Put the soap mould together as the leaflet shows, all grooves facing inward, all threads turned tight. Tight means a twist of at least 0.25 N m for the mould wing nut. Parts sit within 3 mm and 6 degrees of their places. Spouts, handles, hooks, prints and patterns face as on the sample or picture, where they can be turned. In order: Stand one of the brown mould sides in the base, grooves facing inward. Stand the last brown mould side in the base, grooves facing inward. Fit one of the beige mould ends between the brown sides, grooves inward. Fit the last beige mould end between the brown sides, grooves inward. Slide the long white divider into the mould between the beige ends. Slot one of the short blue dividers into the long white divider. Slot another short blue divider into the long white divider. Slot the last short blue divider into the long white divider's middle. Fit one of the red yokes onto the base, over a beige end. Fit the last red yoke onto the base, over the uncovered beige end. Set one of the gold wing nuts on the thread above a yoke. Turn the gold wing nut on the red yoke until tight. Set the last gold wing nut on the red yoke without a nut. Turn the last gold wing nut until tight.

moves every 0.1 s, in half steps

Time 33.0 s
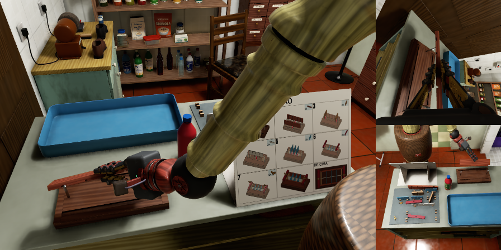C538 R447629364426551543476419554012e554507325

R492482536469500481500
R494486539469502481500
R493486538469502484500e500482533
R495490541468504487500
R500496542474508488500
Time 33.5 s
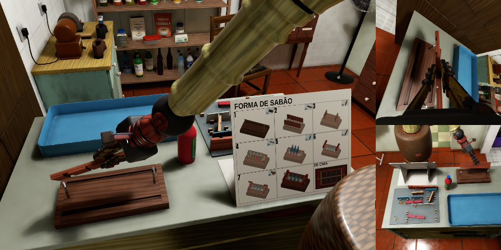C538 R444627375435572526466443575012e557501333

R500494531480506494500
R497494518480502498500
R500494519478502499500e501532521
R491496531471504499500e475510539
R488500541467506500500e467510549
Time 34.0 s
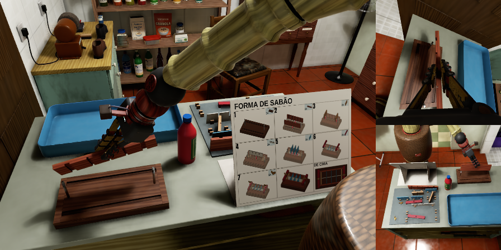C538 R442627382439578512467462586012e562510337

R490504541465508501500e466514552
R493504538466508502500e469518552
R495508534465508505500e468524555
R495518529465508505500e465530557
R495534526466508507500e463540558
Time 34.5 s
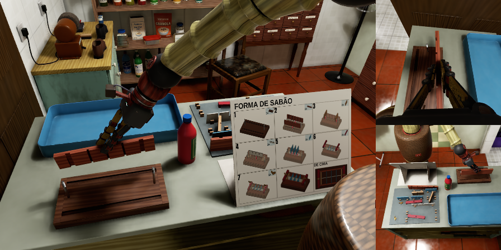C538 R439632392438578490474491596012e554514350

R496552519473506505500
R501570509486504504500
R504570502497502502500
R505558497
R503536498
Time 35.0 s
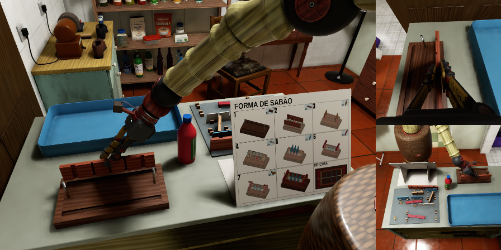C538 R439649394436575484476500597012e549527358

R505518497
hold
R503496498
hold
R503498498
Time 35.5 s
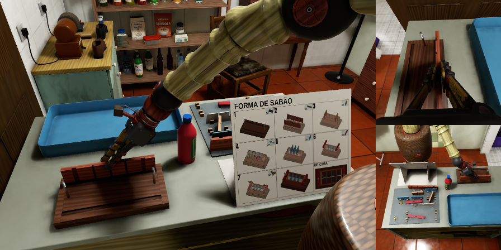C538 R439651394436575485476500597012e548529359

R505506497
R505512497
R503514498500502500500
R503510501
R502504499
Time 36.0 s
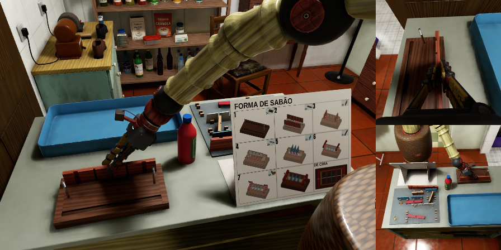C538 R439654394436575485477500597012e547531359

hold
hold
R503500498500500500511
hold
hold
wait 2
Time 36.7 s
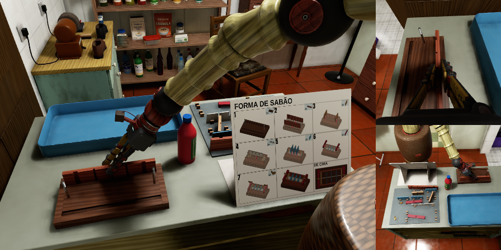C538 R439655394436575485477500597020e547532359

hold
hold
hold
hold
hold
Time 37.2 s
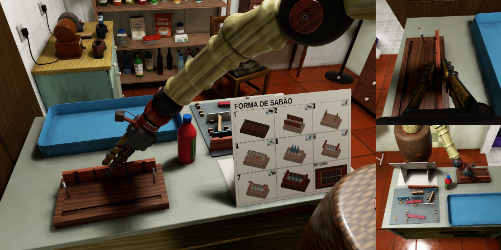C538 R439655394436575485477500597023e547532359

R502478499
R504458500500500500503
R509438504e512468497
R522430510
R540422522501500494500
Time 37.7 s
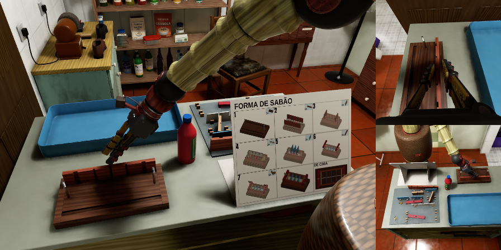C538 R442642395436576485477500597024e551524357

R556420533503500489500
R567424543503500486500
R575430545502502485500
R580436549502502485500
R582438548502500485500e533456508
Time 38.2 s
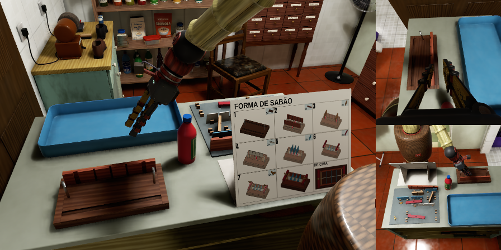C538 R460624407445583488479499598026e560506358

R583444550502500485500
R586446550501502487500
R590452550503502489500
R594460550501502490500
R598472547501502490500
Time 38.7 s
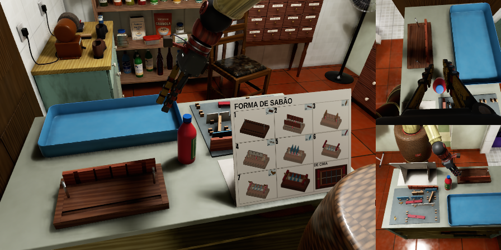C538 R483612420453588491480500598026e571496358

R602486543
R603500537500500496500
R604512534
R603526530500502500500
R602536524
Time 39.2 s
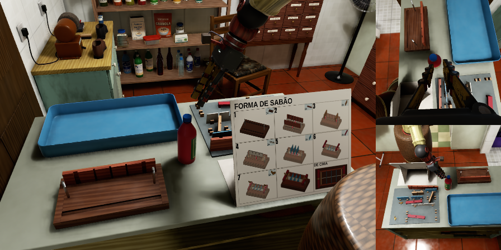C538 R509615430454588491481500598026e581493360

R599546519499502503500
R593552517499502503500
R593558513499502506500
R591556514499502506500
R591558514500502507500
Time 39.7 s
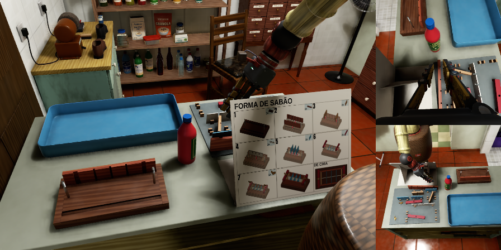C538 R533630435450586491483500598026e590499366

R588558513500502507500
R582560510499500506500
R567556510500500504500
R548548505
R528534504
